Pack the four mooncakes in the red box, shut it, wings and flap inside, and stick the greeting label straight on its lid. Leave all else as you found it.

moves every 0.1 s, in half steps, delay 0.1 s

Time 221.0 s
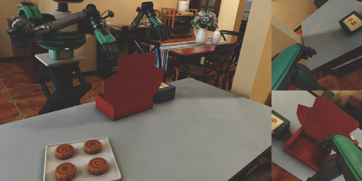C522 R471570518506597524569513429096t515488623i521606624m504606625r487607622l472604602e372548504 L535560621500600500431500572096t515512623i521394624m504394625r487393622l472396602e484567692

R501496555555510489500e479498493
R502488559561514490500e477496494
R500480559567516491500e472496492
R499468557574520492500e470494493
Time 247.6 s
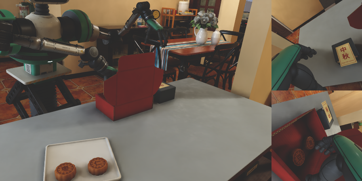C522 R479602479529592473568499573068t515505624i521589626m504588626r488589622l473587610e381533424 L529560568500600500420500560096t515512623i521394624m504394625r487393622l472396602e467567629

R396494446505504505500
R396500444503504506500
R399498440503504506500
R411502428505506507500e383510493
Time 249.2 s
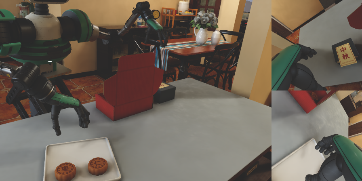C522 R448607407514598484577499564068t515505624i521589626m504588626r488589622l473587610e345541417 L529560568500600500420500560096t515512623i521394624m504394625r487393622l472396602e467567629

R512514389503504504500
R511512405503504504500
R508508426503504504500
R504504453
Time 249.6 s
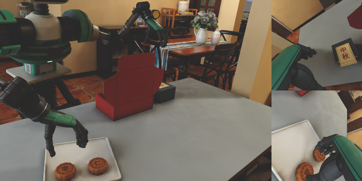C522 R451609386512598486578499562068t515505624i521589626m504588626r488589622l473587610e359546417 L529560568500600500420500560096t515512623i521394624m504394625r487393622l472396602e467567629

R500502478
R499498494498502500500
hold
hold
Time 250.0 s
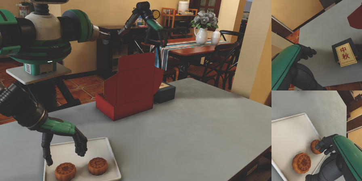C522 R451610380511599487579500561068t515505624i521589626m504588626r488589622l473587610e364547418 L529560568500600500420500560096t515512623i521394624m504394625r487393622l472396602e467567629

R500518500t500497500i500502500m500503500r500503500l499506498
R500538502i500503500e506510501
R501552504l499506498e509516503
R501550504i500501500e509518503
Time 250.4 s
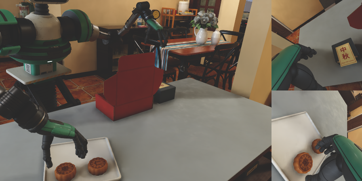C522 R451613380510599486579500561072t515503625i521590626m504590626r488591622l473589609e365548418 L529560568500600500420500560096t515512623i521394624m504394625r487393622l472396602e467567629

R500546502
R500540500
R500524500
hold
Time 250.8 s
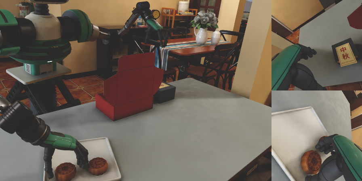C522 R451623380511598486579500561074t515502624i521591626m504591626r488591622l472592608e367552419 L529560568500600500420500560096t515512623i521394624m504394625r487393622l472396602e467567629

hold
hold
Rt500505500i500495500m500495500r500495500l500494501
Rt500511500i500490500m500489500r500489500l500489501
Rt500511500i500489500m500488500r500489500l500496500
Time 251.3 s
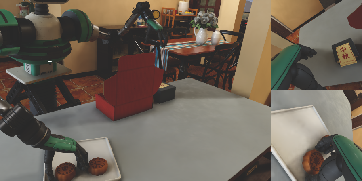C522 R451624380511598486579500561069t515505625i521589626m504589626r488589622l473588610e367553419 L529560568500600500420500560096t515512623i521394624m504394625r487393622l472396602e467567629

Rt500501500i499500500m500500499r500495500l500498499
Rt501505500i500498500m500500499r500497500l500499499
Rt501510499i500496499m500499499
Rt501512499i500494499
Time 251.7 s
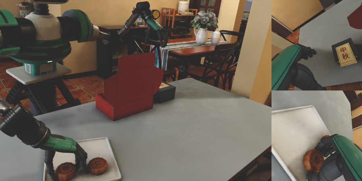C522 R451624380511598486579500561057t515511625i521584626m504583625r488580622l473582609e367553419 L529560568500600500420500560096t515512623i521394624m504394625r487393622l472396602e467567629

Rt500511499i500493499m500496500r500497500l500498500
R500490500i500491500m500495500r500496500l500497500
R500470500t500510499l500497500
R500448510t501511499l500497500
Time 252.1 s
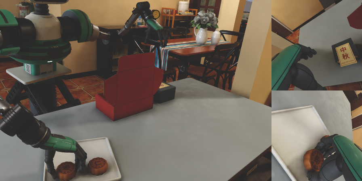C522 R451623380510598486579500561052t515514624i521582625m504581625r488577622l473579609e367553419 L529560568500600500420500560096t515512623i521394624m504394625r487393622l472396602e467567629

R496430525
R492434552e444456491
R489452583e436462492
R489474607e433472497
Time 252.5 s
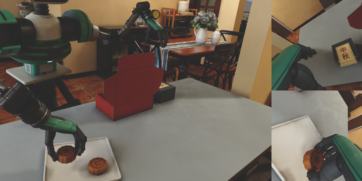C522 R451611387511598486579500561051t515514624i521581626m504580625r488576622l473577609e360546417 L529560568500600500420500560096t515512623i521394624m504394625r487393622l472396602e467567629

R489480615e436478503
R487482618e450482502
R489480617e456480505
R487486618
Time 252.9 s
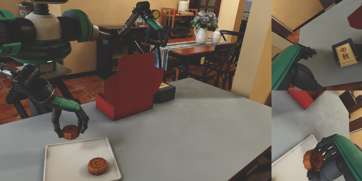C522 R448607410510598486579500561051t515514624i521581626m504580625r488576622l473577609e347541417 L529560568500600500420500560096t515512623i521394624m504394625r487393622l472396602e467567629

R491480615
R487486618
R487482616
R491484615e498482500
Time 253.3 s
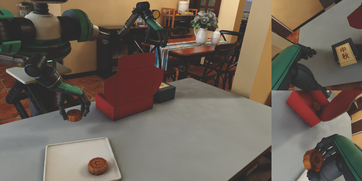C522 R445604433510598486579500561051t515514624i521581626m504580625r488576622l473577609e341539418 L529560568500600500420500560096t515512623i521394624m504394625r487393622l472396602e467567629

R497486616e516478499
R511486616e540474497
R527488613e562470496
R544494606e589470499
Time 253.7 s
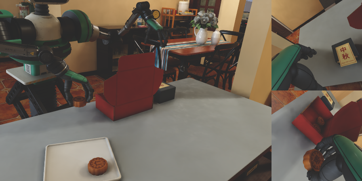C522 R446601456510598486579501561051t515514624i521581626m504580625r488576622l473577609e344535418 L529560568500600500420500560096t515512623i521394624m504394625r487393622l472396602e467567629

R559496600e607472507
R572500592502500498500e614476516
R579502584e618482525
R584502579
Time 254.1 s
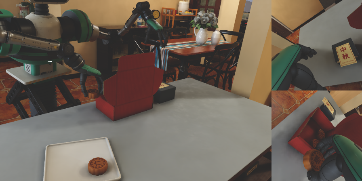C522 R460601477510598486579500561051t515514624i521581626m504580625r488576622l473577609e371528421 L529560568500600500420500560096t515512623i521394624m504394625r487393622l472396602e467567629

R586502577502500500500
R588502577
R588502577e603508558
R585502575e596506565
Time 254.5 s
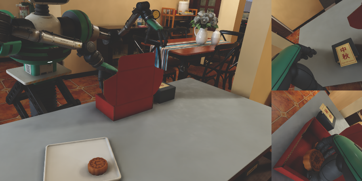C522 R477602493510599486579501561051t515514624i521581626m504580625r488576622l473577609e392529431 L529560568500600500420500560096t515512623i521394624m504394625r487393622l472396602e467567629

R583502573e584510565
R571504563e569514560
R555502548e551514548
R535500527e529510530
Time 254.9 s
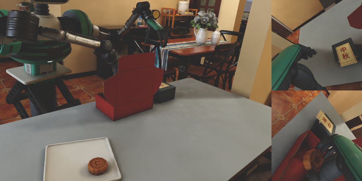C522 R491603507510598486579501561051t515514624i521581626m504580625r488576622l473577609e407531443 L529560568500600500420500560096t515512623i521394624m504394625r487393622l472396602e467567629

R516498510e512506512
Re502502502
hold
hold
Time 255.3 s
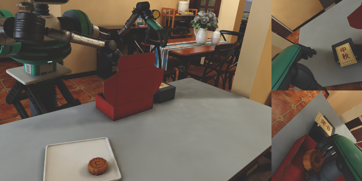C522 R493603508511598486579500561051t515514624i521581626m504580625r488576622l473577609e408532445 L529560568500600500420500560096t515512623i521394624m504394625r487393622l472396602e467567629

R500520498
R502542498
R502570500
R502578500e514536510
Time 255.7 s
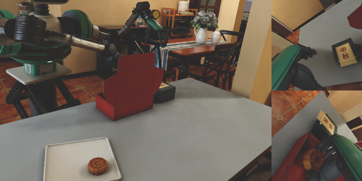C522 R493608508511598486579500561051t515514624i521581626m504580625r488576622l473577609e409534445 L529560568500600500420500560096t515512623i521394624m504394625r487393622l472396602e467567629

R498572500e512530510
R500552498
R498538500
R498530500
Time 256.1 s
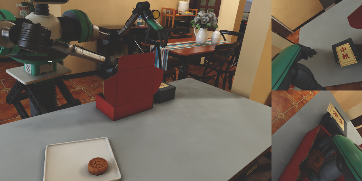C522 R493622508511598486579500561051t515514624i521581626m504580625r488576622l473577609e411540447 L529560568500600500420500560096t515512623i521394624m504394625r487393622l472396602e467567629

R500518500
hold
hold
hold
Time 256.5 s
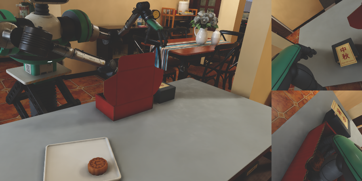C522 R493625508511598486579500561051t515514624i521581626m504580625r488576622l473577609e411543447 L529560568500600500420500560096t515512623i521394624m504394625r487393622l472396602e467567629

Rt501505500i499496500m500498500
Rt500499500i500499500m500499500
Ri500501500m500501500r500501500l500501500
Rt500499500i500502500m500502500r500502500l500502500
Rt500499500i500503500m500503500r500503500l500503500
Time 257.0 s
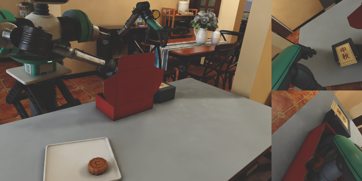C522 R493625508511598486579500561054t515512625i521582626m504580625r488576622l473577609e411543447 L529560568500600500420500560096t515512623i521394624m504394625r487393622l472396602e467567629

Rt500498500i500503500m500503500r500504500l500504500
Rt500492500i500506500m500507500r500511500l500511500
Rt500494500i500504500m500505500r500511500l501508500
Rm500504500r500508500
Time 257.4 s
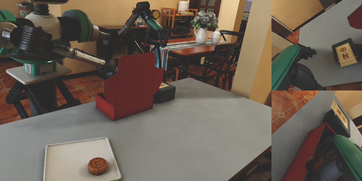C522 R493625508511598486579500561061t515510625i521586626m504585625r488581622l472583610e411543447 L529560568500600500420500560096t515512623i521394624m504394625r487393622l472396602e467567629

Rl500502499
R500488500l499503499
R498468500
R500438500
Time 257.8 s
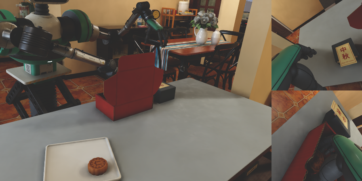C522 R493624508511598486579500561068t515505625i521589626m504588625r487589622l473589609e411542447 L529560568500600500420500560096t515512623i521394624m504394625r487393622l472396602e467567629

R500410500e489450492
R488402490e477444482
R469414471500502500500e460446466
R445442446500504502500e441458449
